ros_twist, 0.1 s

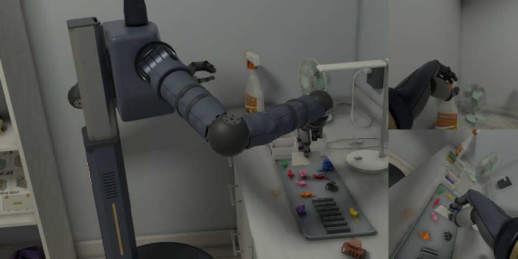R 457 -318 119, 5 1 -100, 29 96 3, 0, tips 15 40 124, 23 53 125, 7 53 125, -10 43 56, -22 42 51. L 354 242 231, 89 -43 -13, -32 -40 -86, 15, tips 15 -32 124, 21 -62 125, 4 -62 125, -13 -62 121, -28 -64 109. Base. Camera -164 -1438 753, 23 89 -39, 96 -28 -8

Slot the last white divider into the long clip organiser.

right_twist: {linear: {x: 0.029, y: 0.238, z: 0.014}, angular: {x: -0.04, y: -0.09, z: -0.03}}
right_gripper: {position: 0.000}
right_thumb: {thumb_x: 0.000, thumb_y: 0.000, thumb_z: 0.000}
right_index: {index_x: 0.000, index_y: 0.000, index_z: 0.000}
right_middle: {middle_x: 0.000, middle_y: 0.000, middle_z: 0.000}
right_ring: {ring_x: 0.000, ring_y: 0.000, ring_z: 0.000}
right_little: {little_x: 0.000, little_y: 0.000, little_z: 0.000}
left_twist: {linear: {x: 0.000, y: 0.000, z: 0.000}, angular: {x: 0.00, y: 0.00, z: 0.00}}
left_gripper: {position: 0.015}
left_thumb: {thumb_x: 0.000, thumb_y: 0.000, thumb_z: 0.000}
left_index: {index_x: 0.000, index_y: 0.000, index_z: 0.000}
left_middle: {middle_x: 0.000, middle_y: 0.000, middle_z: 0.000}
left_ring: {ring_x: 0.000, ring_y: 0.000, ring_z: 0.000}
left_little: {little_x: 0.000, little_y: 0.000, little_z: 0.000}
cmd_vel: {linear: {x: 0.000, y: 0.000}, angular: {z: 0.00}}
